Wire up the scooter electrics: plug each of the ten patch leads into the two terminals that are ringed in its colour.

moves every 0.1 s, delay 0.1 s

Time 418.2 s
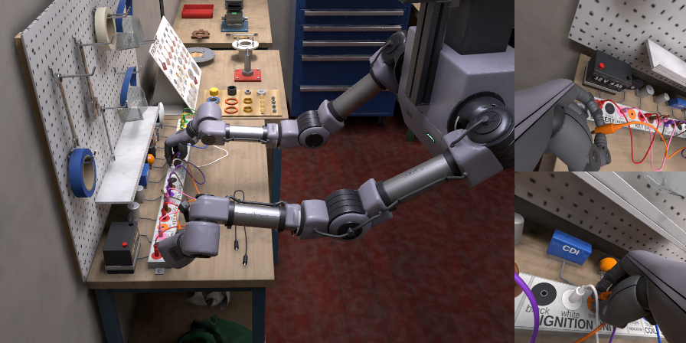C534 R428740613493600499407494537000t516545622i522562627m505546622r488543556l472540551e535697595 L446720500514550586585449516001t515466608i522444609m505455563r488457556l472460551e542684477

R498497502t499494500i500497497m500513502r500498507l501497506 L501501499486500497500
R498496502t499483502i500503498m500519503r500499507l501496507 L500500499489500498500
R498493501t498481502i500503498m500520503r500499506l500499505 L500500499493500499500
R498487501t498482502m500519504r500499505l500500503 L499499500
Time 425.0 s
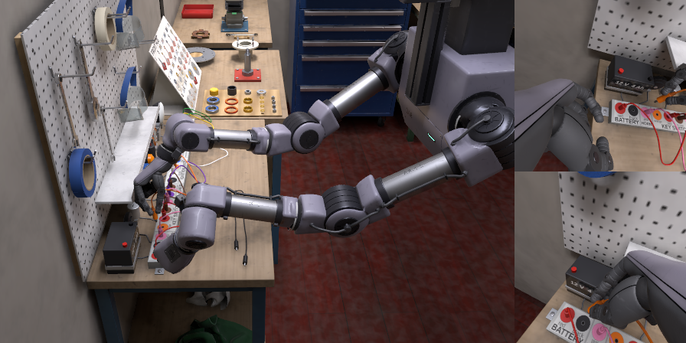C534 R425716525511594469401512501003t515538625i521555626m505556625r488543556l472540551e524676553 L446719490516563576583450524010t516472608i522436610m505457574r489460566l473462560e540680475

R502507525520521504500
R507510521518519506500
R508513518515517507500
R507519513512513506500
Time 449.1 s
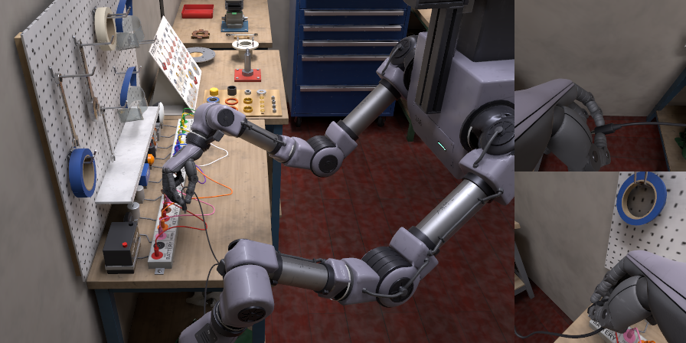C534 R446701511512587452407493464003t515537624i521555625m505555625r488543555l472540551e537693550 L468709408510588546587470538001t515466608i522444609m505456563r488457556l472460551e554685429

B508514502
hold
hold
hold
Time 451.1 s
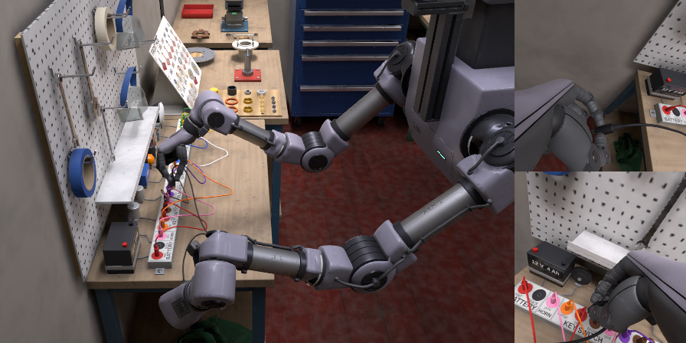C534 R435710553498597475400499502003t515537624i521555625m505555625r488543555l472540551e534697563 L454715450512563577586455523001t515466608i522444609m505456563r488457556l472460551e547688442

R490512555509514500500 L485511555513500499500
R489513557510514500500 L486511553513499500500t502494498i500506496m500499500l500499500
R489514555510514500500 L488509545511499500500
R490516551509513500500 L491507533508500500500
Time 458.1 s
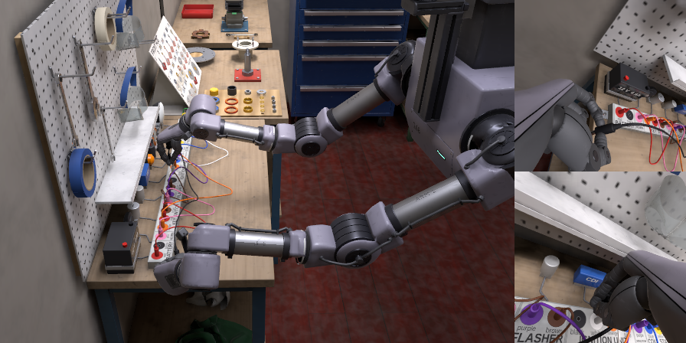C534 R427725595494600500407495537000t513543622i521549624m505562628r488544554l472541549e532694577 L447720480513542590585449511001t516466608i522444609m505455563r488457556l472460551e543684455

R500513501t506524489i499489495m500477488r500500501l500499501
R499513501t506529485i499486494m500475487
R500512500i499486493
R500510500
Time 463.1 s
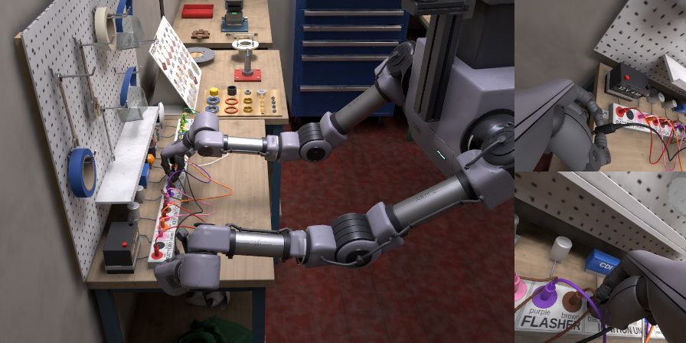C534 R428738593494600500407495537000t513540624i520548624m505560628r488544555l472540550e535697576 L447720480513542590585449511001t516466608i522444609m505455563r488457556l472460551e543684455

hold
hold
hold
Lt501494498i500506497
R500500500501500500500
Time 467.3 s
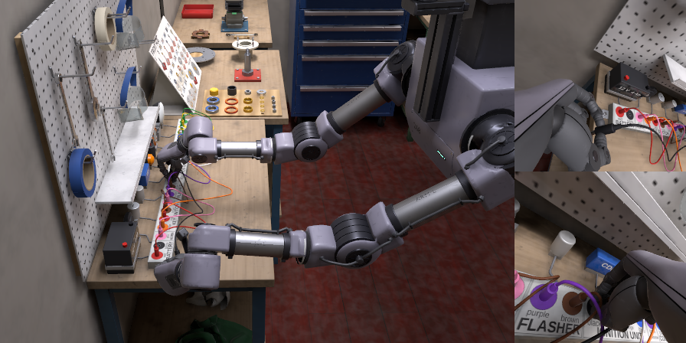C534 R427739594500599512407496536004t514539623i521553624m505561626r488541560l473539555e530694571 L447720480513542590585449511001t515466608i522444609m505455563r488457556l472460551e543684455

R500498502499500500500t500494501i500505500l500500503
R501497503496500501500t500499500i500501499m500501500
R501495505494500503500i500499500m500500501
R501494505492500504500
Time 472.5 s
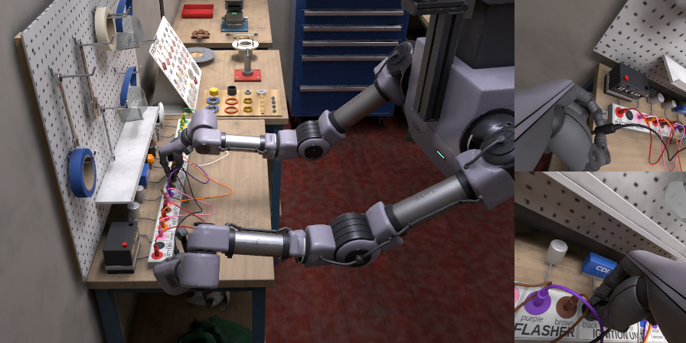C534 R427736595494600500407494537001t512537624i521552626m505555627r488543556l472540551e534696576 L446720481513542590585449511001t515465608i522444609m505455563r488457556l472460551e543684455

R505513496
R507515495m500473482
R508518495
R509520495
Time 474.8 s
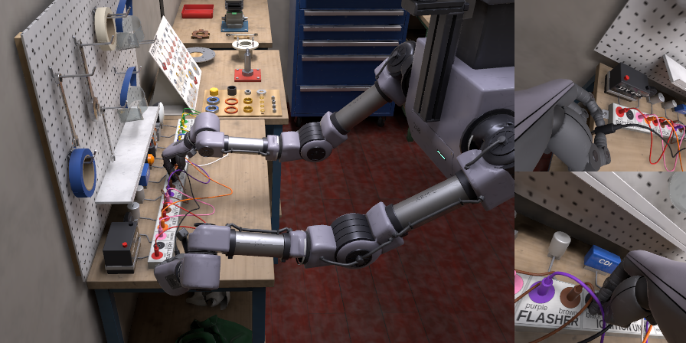C534 R429739595495600500407495537000t510548621i520537619m505554628r488544555l472540550e535697577 L447720480513542590585449511001t515465608i522444609m505455563r488457556l472460551e543684455

Rl500500501
Rt505496502i501509504m500493497r500499502l500499502
Rt505497502m500492497r500499503l500499503
R500499500r500499503
R500498500i501508504m500492496r500499503l500499502
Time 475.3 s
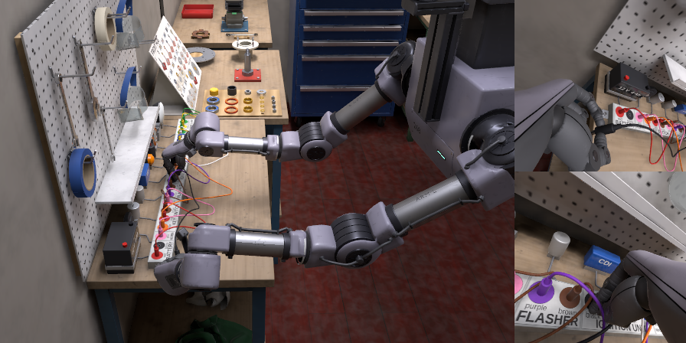C534 R429739595495600500407495537000t510547622i520538620m505554628r488542557l472540552e535697577 L447720481513542590585449511001t515465608i522444609m505455563r488457556l472460551e543684455

R500496500
R501495500t506498501
R501494500t506499501i501506503m500491496l500500501
R501494500
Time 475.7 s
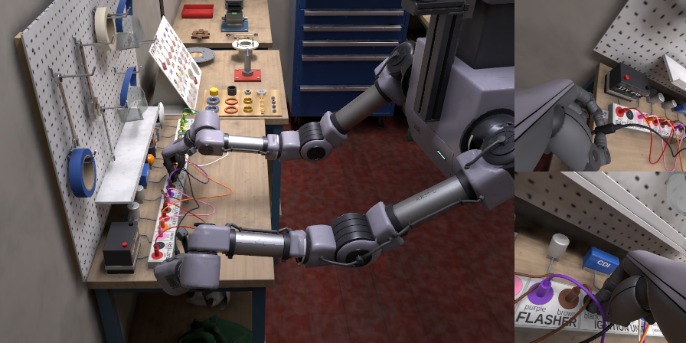C534 R429738595495600500407495537000t510547622i520539621m505554628r488541560l473539554e535697577 L447720481513542590585449511001t515465608i522444609m505455563r488457556l472460551e543684455

R500495500t506501500i500505502m500490495
R500497500m500490495r500500499l500500499
Rt506502500i500505502m500489495r500500498l500500498
Rt506503499i500505502r500501498
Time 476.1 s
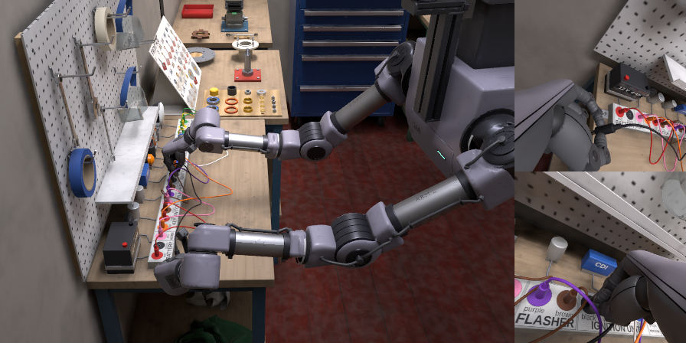C534 R429735595495600500407495537000t510547622i520538621m505554628r488541559l473539554e535697577 L447720481513542590585449511001t515465608i522444609m505455563r488457556l472460551e543684455

Rr500501498l500501498
Rr500501498
R500500500l500501498
Rt506503500
hold
Rr500500499
hold
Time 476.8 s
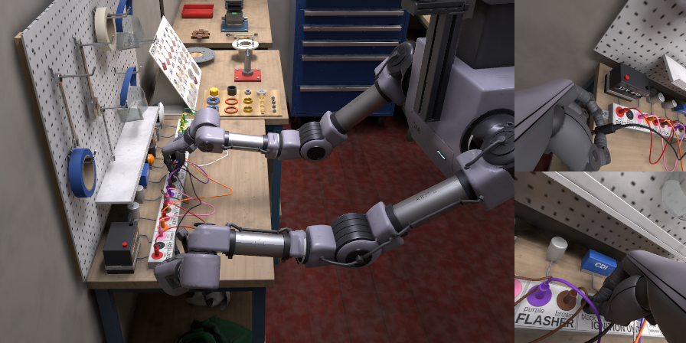C534 R429735595495600500407495537000t510547622i520539620m505554628r488543556l472540551e535697577 L447720481513542590585449511001t515465608i522444609m505455563r488457556l472460551e543684455

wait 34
Rt506504499i500504502m500488494
R500498500t506510496i500501501m500486492r500500501l500500501
R500496500t507513494i500499500m500484491
R500494500t507513494
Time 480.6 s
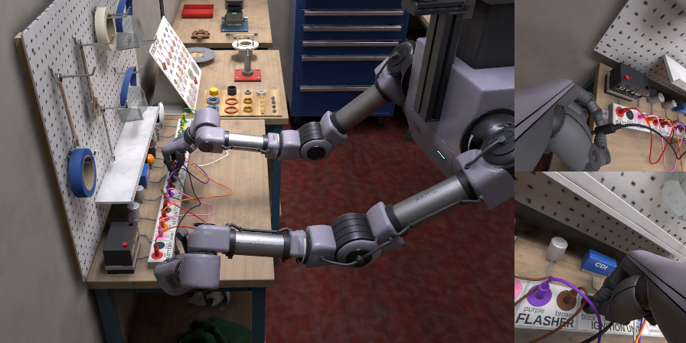C534 R429735595495600499407495537000t510547622i520539621m505554628r488543556l472540551e535697577 L447720481513542590585449511001t515465608i522444609m505455563r488457556l472460551e543684455

R500493500t507513494m500483491l500500499
R500493500r500500499
R500494500
R500494500t507512495m500485492
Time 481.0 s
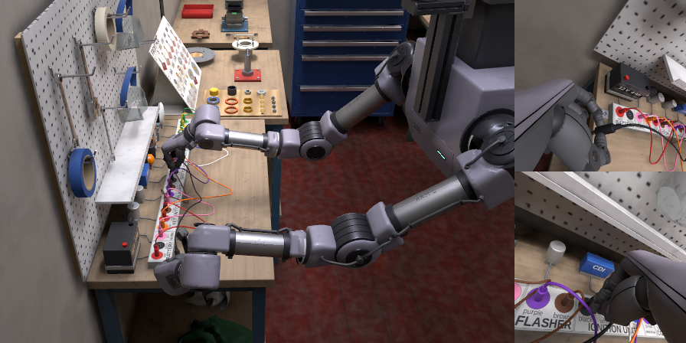C534 R430733595495600500407495537000t510548622i520538621m505553628r488543556l472540551e535697578 L447720481513542590585449511001t515465608i522444609m505455563r488457556l472460551e543684455

R499494500t506502499i501509503m500494495r500499503l500499503
R498495500t505486502i502521505m500507497r500499505l500499504
R498496499t504478503i502527505m500516498r500498510l501498508
R498495499t504476503i503529505m500513498
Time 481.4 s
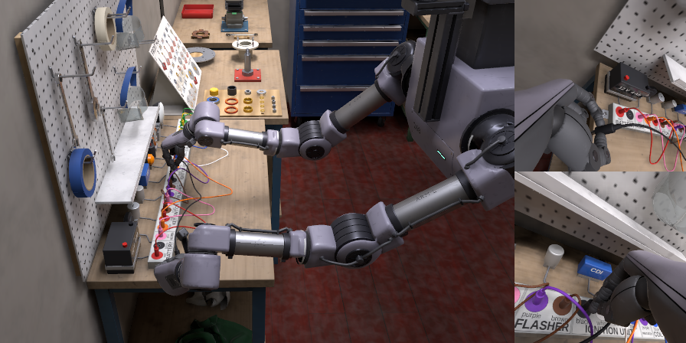C534 R429730595495600499407495537000t510548621i520540620m505556627r488542558l473539553e534697578 L447720481513542590585449511001t515465608i522444609m505455563r488457556l472460551e543684455

R498495499t505477503
R498495499t502492501l500500502
R498496499t501499500
R498495499
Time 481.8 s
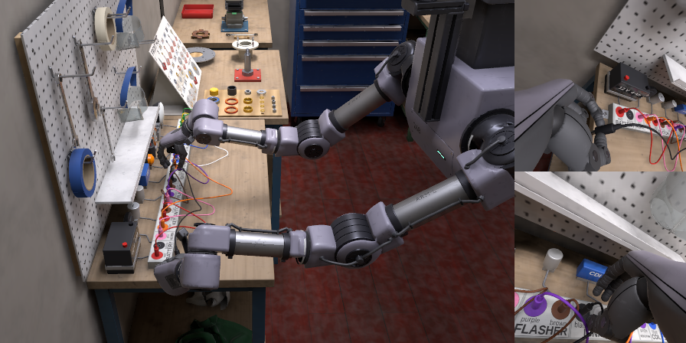C534 R428728595495600499407495537030t515524624i522568625m505569625r489540566l473538559e533696577 L447720481513542590585449511001t515465608i522444609m505455563r488457556l472460551e543684455

R498495499
R498496500
R499497500
R500499500
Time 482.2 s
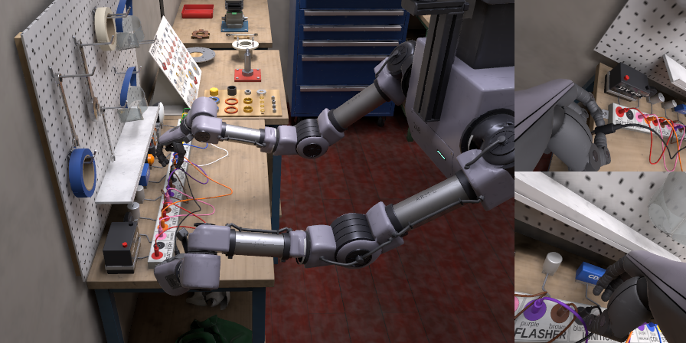C534 R427727594495600499407495537029t515525624i522569625m505569625r489540566l473538560e532695577 L447720481513542590585449511001t515465608i522444609m505455563r488457556l472460551e543684455

hold
hold
hold
R500495499i500499500m500499500 L500499500494500499500
R501490496499499500500t500503500i500497500m500497500 L500499499489500498500
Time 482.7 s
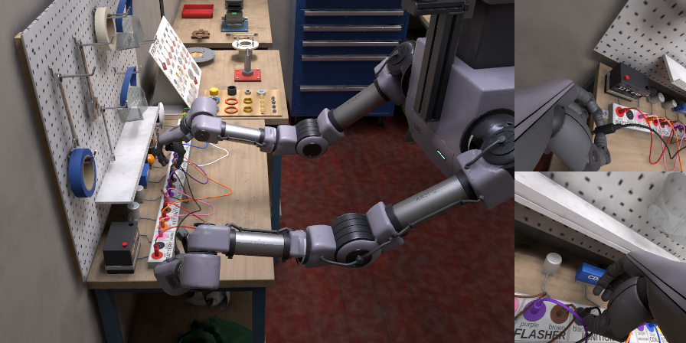C534 R428726594495600499407495537029t515525624i522569625m505569625r489540566l473538560e532695577 L447720480513542590585449512001t515465608i522444609m505455563r488457556l472460551e543684455

R502485488497496500500t500504499m500498499 L499498500486500497500
R503484477495492500500t500500501i500499500m500499500 L499499499486500497500
R505486463492489500500t500499500i500499500 L499499500488500498500
R507488452489486501500t500506499i500496499m500497499r500500499l500500499 L500500499491500498500
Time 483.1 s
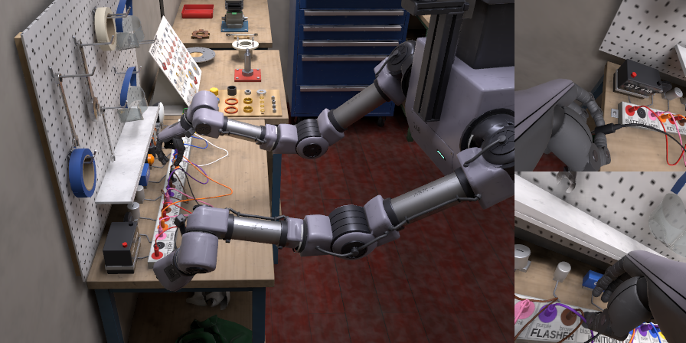C534 R428720587495600494405497530024t515527624i522566625m505567625r489540566l473538560e532695577 L447720480515558580584449521001t515465608i522444609m505455563r488457556l472460551e542682460

R508489445487483501500t500501500i500499500m500499500r500499500l500499500
R508489443487482501500t500503500i500498500m500499500l500500499
R508490442487482500500t501508498i500496499m500496499r500500498l500500498
R508491441486482500500t500499500i500501500m500500501r500500501l500500501
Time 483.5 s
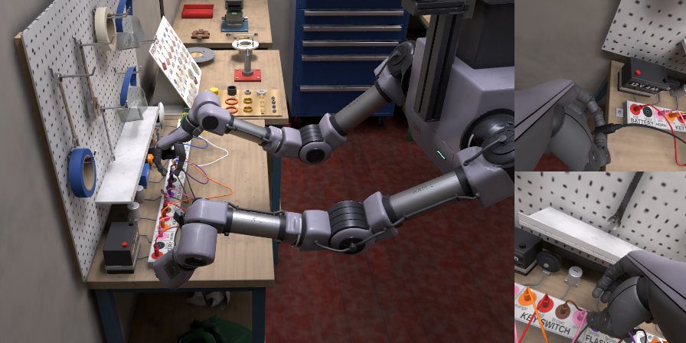C534 R431716564497597477400498508020t515529624i522564625m505565625r489540566l473537559e534697572 L447721480516562577583450524001t515465608i522444609m505455563r488457556l472460551e541681462

R507491443486482500500r500500501l500500501 L500500500
R507491443486482501500
R507491442486482501500m500501500
R507492443487483500500
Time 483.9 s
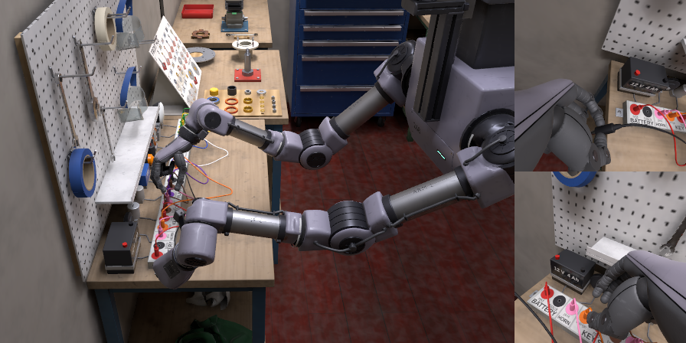C534 R435712537505590457402496480021t515529624i522565625m505565626r489540566l473537559e533696564 L447721480516562577583450524001t515465608i522444609m505455563r488457556l472460551e541681462

R507492442487482500500
R506493443487483501500
R506494442486483501500
R507494441486482500500
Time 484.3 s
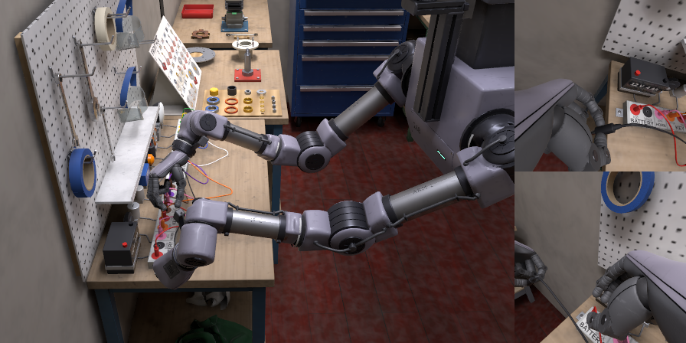C534 R438708513517581444410489457022t515528624i522565625m505565625r489540566l473538559e530693555 L447721480516562577583450524001t515465608i522444609m505455563r488457556l472460551e541681462

R506494445488483500500
R505495452489486501500
R504497464491490501500 Lt503493496
R503498476494493500500
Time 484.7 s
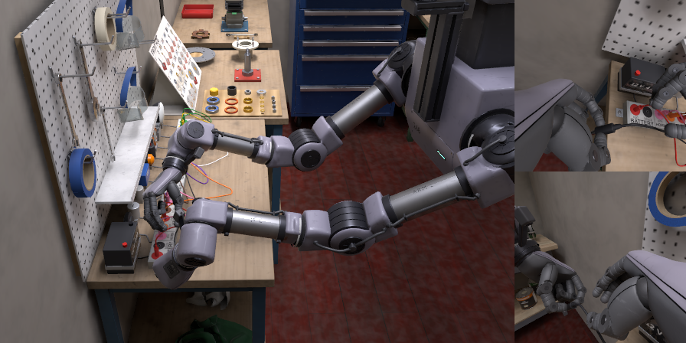C534 R441706494528573437420482443022t515528624i522565625m505565625r489540566l473538559e526687549 L447721480516562577583450524001t515465608i522444609m505455563r488457556l472460551e541681462

R501499489
hold
R500501500500500500500
hold
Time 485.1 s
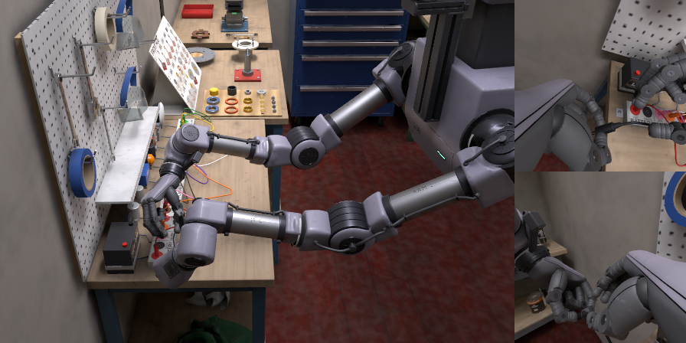C534 R441706490531571436423480440022t515528624i522565625m505565625r489540566l473538559e524684547 L447721480516562577583450524001t516465608i522444610m505455563r488457556l472460551e541681462

hold
R503506497496502501500
R506512494492504501500
R509517491491504500500
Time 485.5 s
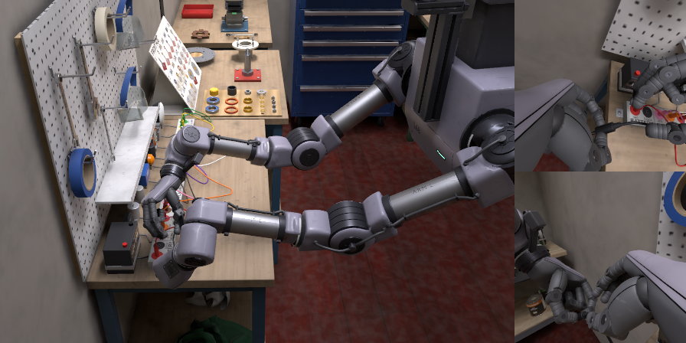C534 R442708488529568432421476443022t515528624i522565625m505565625r489540566l473538559e527687547 L447720480516562577583450524001t516465608i522444610m505455563r488457556l472460551e541681462

R507515489492503500500
R505512489
R505510490t500500501i500499500m500498500 Lt501494498
R504508492t500504500i500496500m500495500
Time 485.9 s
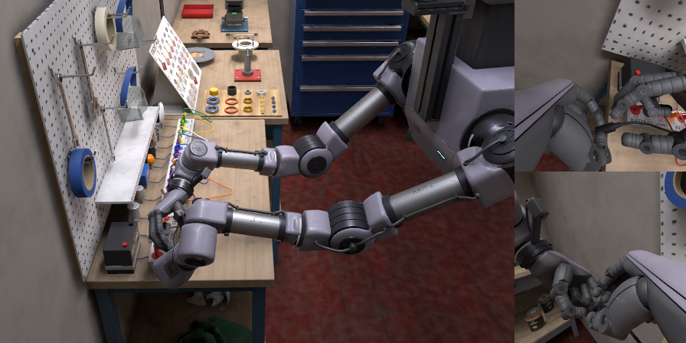C534 R444712484527563427420472447022t515528624i522565625m505565625r489540566l473538559e530690547 L447721480516562577583449524001t516465608i522444610m505455563r488457556l472460551e541681462

R502506495t500504500m500495500
R501503498t500505500i500496500m500495500
Rt500504500i500495500m500495500
Rt500504500m500495500
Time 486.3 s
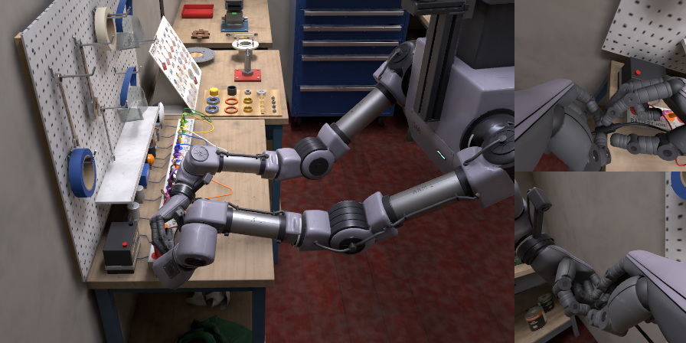C534 R445714483527563427420472447013t515533624i522561625m505560625r489540566l473538559e531691545 L447721480516562577583450524001t516465608i522444610m505455563r488457556l472460551e541681462

Rt500504500i500495500m500495500
Rt500504500i500495500m500494500
Rt500499500i500495500m500500499
Rt500505498i500498499m500497498
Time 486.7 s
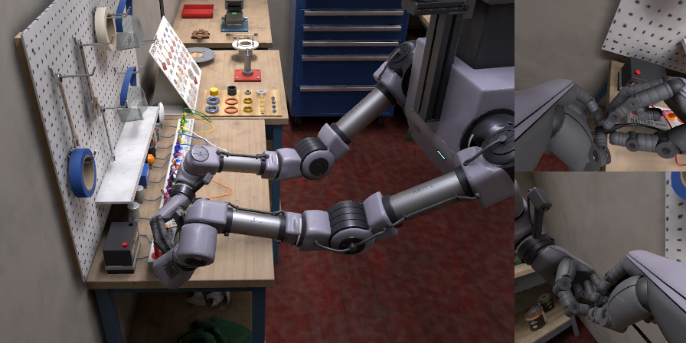C534 R445714483527563427420472447006t515535625i521556626m505555626r489540566l473538559e531691545 L447721480516562577583449524001t516465608i522444610m505455563r488457556l472460551e541681462

Rt501513495i500496497m500494496r500500498l500500498
Rt502519493i500494497m500491496r500500497
Rt502514496m500493497l500500497
Rr500500497
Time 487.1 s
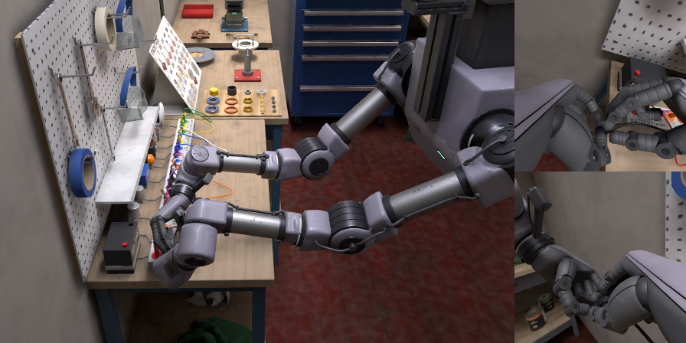C534 R445715482527563427420472447004t515537624i521556625m505555625r489540564l473538557e531691545 L447721480516562577583450524001t516466608i522444610m505455563r488457556l472460551e541681462

Rr500500497l500500498
Rl500500498 Lt501495498i499505497
Rr500500497l500500498 Lt501498499i500502499
L500501499t500501500i500499500
